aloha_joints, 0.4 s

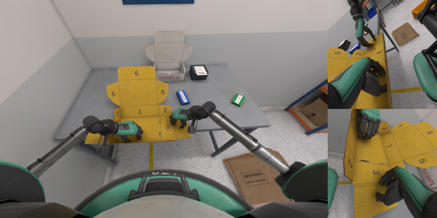R joints 15 37 -39 110 48 -61 -19, 387 -77 867, -1 -1 -100, 51 86 -2, 29, tips 15 24 124, 21 65 125, 4 70 125, -13 70 122, -27 73 109. L joints -11 48 -18 124 60 -61 -38, 302 156 874, -1 2 -100, -37 93 2, 31, tips 15 -24 124, 21 -70 125, 4 -70 125, -12 -71 121, -28 -73 109. Torso joints 367. Base. Head 0 52. Camera 85 0 1417, 60 0 -80, 0 -100 0
[-0.187, 0.836, -0.310, 2.167, 1.041, -1.073, -0.657, 0.33, 0.015, -0.024, 0.124, 0.021, -0.070, 0.125, 0.004, -0.070, 0.125, -0.012, -0.071, 0.121, -0.028, -0.073, 0.109, 0.257, 0.644, -0.678, 1.916, 0.841, -1.062, -0.327, 0.30, 0.015, 0.024, 0.124, 0.021, 0.065, 0.125, 0.004, 0.070, 0.125, -0.013, 0.070, 0.122, -0.027, 0.073, 0.109, 0.367, 0.000, 0.000, 0.000, -0.001, 0.899]

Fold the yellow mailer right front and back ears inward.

[-0.046, 0.763, -0.320, 2.028, 0.999, -1.106, -0.550, 0.33, 0.016, -0.024, 0.124, 0.021, -0.069, 0.125, 0.004, -0.070, 0.125, -0.012, -0.070, 0.122, -0.028, -0.073, 0.109, 0.260, 0.638, -0.685, 1.899, 0.837, -1.064, -0.332, 0.35, 0.015, 0.024, 0.124, 0.021, 0.075, 0.126, 0.004, 0.071, 0.127, -0.013, 0.070, 0.122, -0.027, 0.073, 0.109, 0.367, 0.000, 0.000, 0.000, -0.002, 0.899]
